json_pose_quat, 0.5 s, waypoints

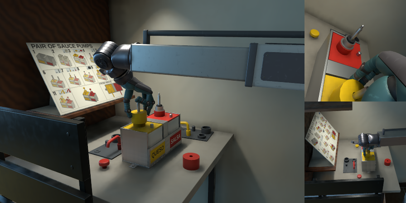R 760 -107 172, 1 0 -100, -54 -84 0, 50, tips 16 12 122, 24 77 123, 6 77 123, -8 28 66, -17 31 57. Base. Camera 385 603 388, 40 -89 -22, -91 -41 -3
{"arm": {"position": [0.760, -0.107, 0.172], "rotation": [0.001, -0.960, 0.281, -0.004], "gripper": 0.050, "thumb": [0.016, 0.012, 0.122], "index": [0.024, 0.077, 0.123], "middle": [0.006, 0.077, 0.123], "ring": [-0.008, 0.028, 0.066], "little": [-0.017, 0.031, 0.057]}, "base": [0.000, 0.000, 0.000]}

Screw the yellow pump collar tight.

{"arm": {"position": [0.760, -0.108, 0.171], "rotation": [0.000, -0.999, -0.049, -0.003], "gripper": 0.063, "thumb": [0.015, 0.008, 0.122], "index": [0.024, 0.087, 0.123], "middle": [0.007, 0.087, 0.123], "ring": [-0.008, 0.029, 0.071], "little": [-0.018, 0.032, 0.065]}}
